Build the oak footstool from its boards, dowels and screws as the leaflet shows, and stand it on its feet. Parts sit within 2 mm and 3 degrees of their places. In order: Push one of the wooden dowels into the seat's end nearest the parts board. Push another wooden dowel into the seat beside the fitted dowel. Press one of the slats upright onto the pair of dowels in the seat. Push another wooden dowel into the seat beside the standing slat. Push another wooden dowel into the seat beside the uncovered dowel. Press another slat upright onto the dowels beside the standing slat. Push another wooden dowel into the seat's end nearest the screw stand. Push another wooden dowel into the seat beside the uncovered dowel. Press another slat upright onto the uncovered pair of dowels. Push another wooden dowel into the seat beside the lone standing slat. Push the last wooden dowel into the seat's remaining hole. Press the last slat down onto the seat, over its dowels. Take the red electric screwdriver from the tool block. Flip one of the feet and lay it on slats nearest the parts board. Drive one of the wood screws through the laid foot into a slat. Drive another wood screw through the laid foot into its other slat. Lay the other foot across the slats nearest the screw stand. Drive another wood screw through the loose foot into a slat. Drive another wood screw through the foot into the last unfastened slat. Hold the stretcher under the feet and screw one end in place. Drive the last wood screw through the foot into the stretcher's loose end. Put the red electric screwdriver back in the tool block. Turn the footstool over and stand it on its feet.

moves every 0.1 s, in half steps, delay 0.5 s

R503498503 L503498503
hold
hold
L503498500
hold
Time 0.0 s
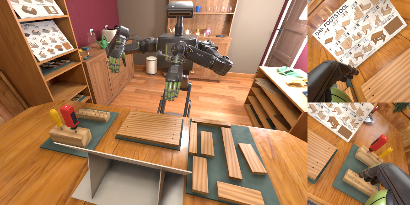C535 R449584474501600500469500405096t515488623i521606624m504606625r487607622l472604602e419579549 L522593412500600500530500595096t515512623i521394624m504394625r487393622l472396602e600573451

hold
hold
R503496500
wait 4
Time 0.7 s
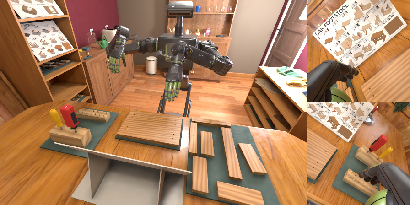C535 R449584474501600500469500405096t515488623i521606624m504606625r487607622l472604602e419579549 L522593412500600500530500595096t515512623i521394624m504394625r487393622l472396602e600573451

hold
hold
hold
hold
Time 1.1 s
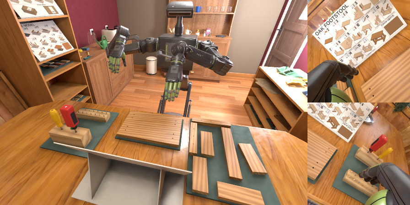C535 R449584474501600500469500405096t515488623i521606624m504606625r487607622l472604602e419579549 L522593412500600500530500595096t515512623i521394624m504394625r487393622l472396602e600573451

hold
hold
hold
hold
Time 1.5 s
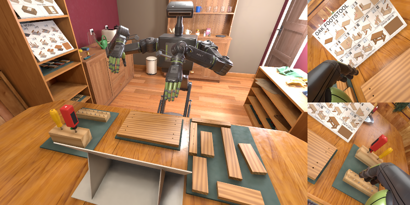C535 R449584474501600500469500405096t515488623i521606624m504606625r487607622l472604602e419579549 L522593412500600500530500595096t515512623i521394624m504394625r487393622l472396602e600573451

hold
hold
hold
hold
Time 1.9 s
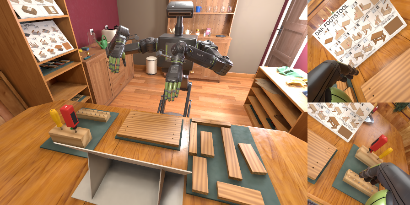C535 R449584474501600500469500405096t515488623i521606624m504606625r487607622l472604602e419579549 L522593412500600500530500595096t515512623i521394624m504394625r487393622l472396602e600573451

hold
hold
hold
hold
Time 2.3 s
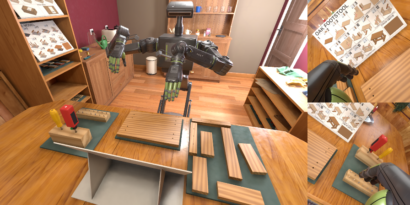C535 R449584474501600500469500405096t515488623i521606624m504606625r487607622l472604602e419579549 L522593412500600500530500595096t515512623i521394624m504394625r487393622l472396602e600573451

hold
hold
hold
hold
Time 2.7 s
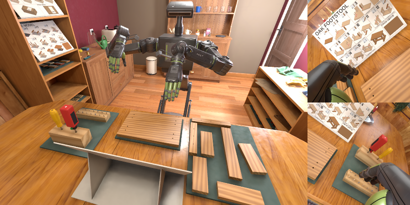C535 R449584474501600500469500405096t515488623i521606624m504606625r487607622l472604602e419579549 L522593412500600500530500595096t515512623i521394624m504394625r487393622l472396602e600573451

hold
hold
hold
hold
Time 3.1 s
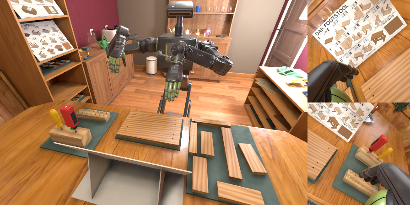C535 R449584474501600500469500405096t515488623i521606624m504606625r487607622l472604602e419579549 L522593412500600500530500595096t515512623i521394624m504394625r487393622l472396602e600573451

hold
hold
hold
hold
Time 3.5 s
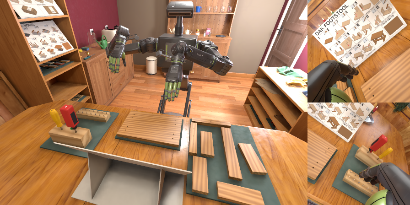C535 R449584474501600500469500405096t515488623i521606624m504606625r487607622l472604602e419579549 L522593412500600500530500595096t515512623i521394624m504394625r487393622l472396602e600573451

hold
hold
hold
hold
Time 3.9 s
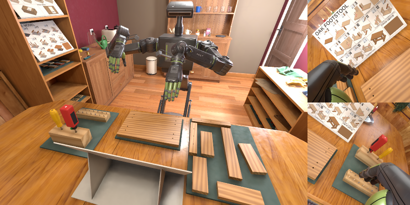C535 R449584474501600500469500405096t515488623i521606624m504606625r487607622l472604602e419579549 L522593412500600500530500595096t515512623i521394624m504394625r487393622l472396602e600573451

hold
hold
hold
hold
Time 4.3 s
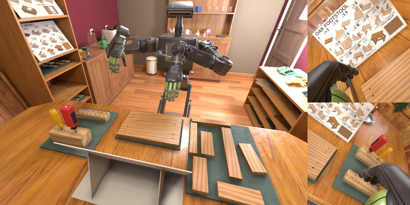C535 R449584474501600500469500405096t515488623i521606624m504606625r487607622l472604602e419579549 L522593412500600500530500595096t515512623i521394624m504394625r487393622l472396602e600573451

hold
hold
hold
hold
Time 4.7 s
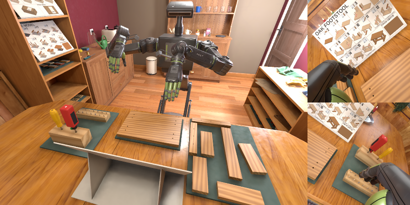C535 R449584474501600500469500405096t515488623i521606624m504606625r487607622l472604602e419579549 L522593412500600500530500595096t515512623i521394624m504394625r487393622l472396602e600573451

hold
hold
hold
hold
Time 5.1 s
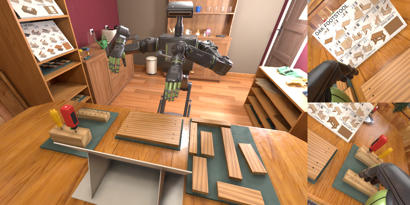C535 R449584474501600500469500405096t515488623i521606624m504606625r487607622l472604602e419579549 L522593412500600500530500595096t515512623i521394624m504394625r487393622l472396602e600573451

hold
hold
hold
hold
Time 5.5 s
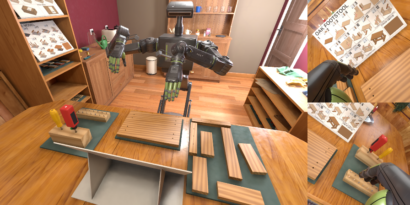C535 R449584474501600500469500405096t515488623i521606624m504606625r487607622l472604602e419579549 L522593412500600500530500595096t515512623i521394624m504394625r487393622l472396602e600573451

hold
hold
hold
hold
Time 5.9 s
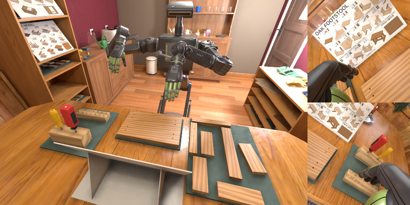C535 R449584474501600500469500405096t515488623i521606624m504606625r487607622l472604602e419579549 L522593412500600500530500595096t515512623i521394624m504394625r487393622l472396602e600573451

hold
hold
hold
hold
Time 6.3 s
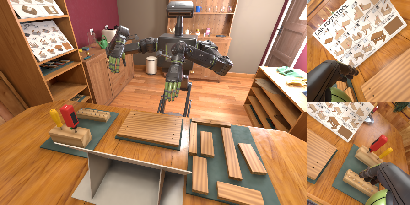C535 R449584474501600500469500405096t515488623i521606624m504606625r487607622l472604602e419579549 L522593412500600500530500595096t515512623i521394624m504394625r487393622l472396602e600573451

hold
hold
hold
hold
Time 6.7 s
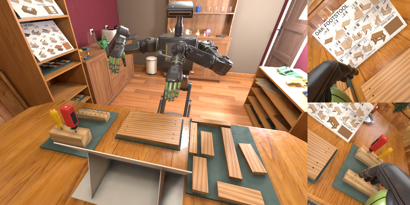C535 R449584474501600500469500405096t515488623i521606624m504606625r487607622l472604602e419579549 L522593412500600500530500595096t515512623i521394624m504394625r487393622l472396602e600573451

hold
hold
hold
hold
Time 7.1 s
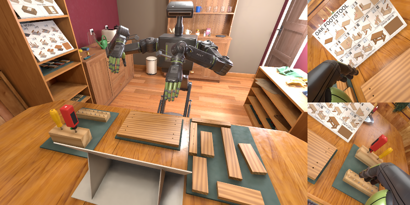C535 R449584474501600500469500405096t515488623i521606624m504606625r487607622l472604602e419579549 L522593412500600500530500595096t515512623i521394624m504394625r487393622l472396602e600573451

hold
hold
hold
hold
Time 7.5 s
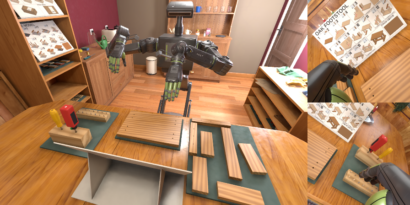C535 R449584474501600500469500405096t515488623i521606624m504606625r487607622l472604602e419579549 L522593412500600500530500595096t515512623i521394624m504394625r487393622l472396602e600573451

hold
hold
hold
hold
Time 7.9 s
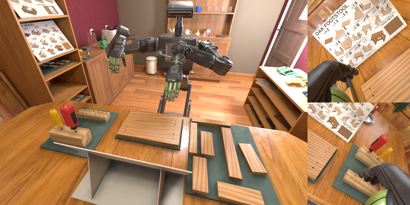C535 R449584474501600500469500405096t515488623i521606624m504606625r487607622l472604602e419579549 L522593412500600500530500595096t515512623i521394624m504394625r487393622l472396602e600573451

hold
hold
hold
hold
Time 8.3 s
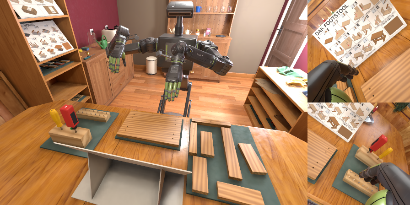C535 R449584474501600500469500405096t515488623i521606624m504606625r487607622l472604602e419579549 L522593412500600500530500595096t515512623i521394624m504394625r487393622l472396602e600573451

hold
hold
hold
hold
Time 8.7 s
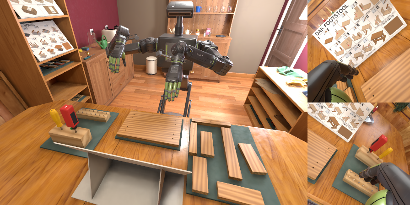C535 R449584474501600500469500405096t515488623i521606624m504606625r487607622l472604602e419579549 L522593412500600500530500595096t515512623i521394624m504394625r487393622l472396602e600573451

hold
hold
hold
hold
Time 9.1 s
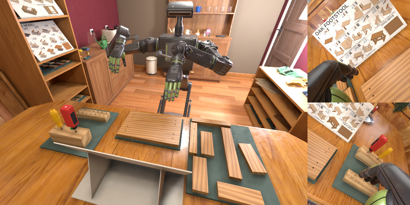C535 R449584474501600500469500405096t515488623i521606624m504606625r487607622l472604602e419579549 L522593412500600500530500595096t515512623i521394624m504394625r487393622l472396602e600573451

hold
hold
hold
hold
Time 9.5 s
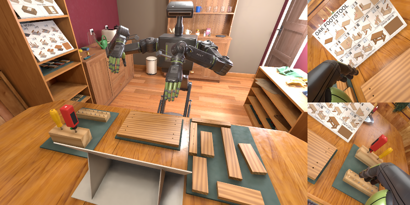C535 R449584474501600500469500405096t515488623i521606624m504606625r487607622l472604602e419579549 L522593412500600500530500595096t515512623i521394624m504394625r487393622l472396602e600573451

hold
hold
hold
hold
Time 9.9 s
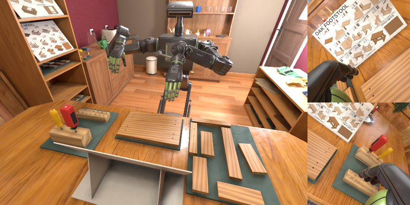C535 R449584474501600500469500405096t515488623i521606624m504606625r487607622l472604602e419579549 L522593412500600500530500595096t515512623i521394624m504394625r487393622l472396602e600573451

hold
hold
hold
hold
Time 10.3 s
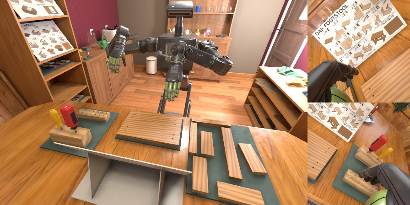C535 R449584474501600500469500405096t515488623i521606624m504606625r487607622l472604602e419579549 L522593412500600500530500595096t515512623i521394624m504394625r487393622l472396602e600573451

hold
hold
hold
hold
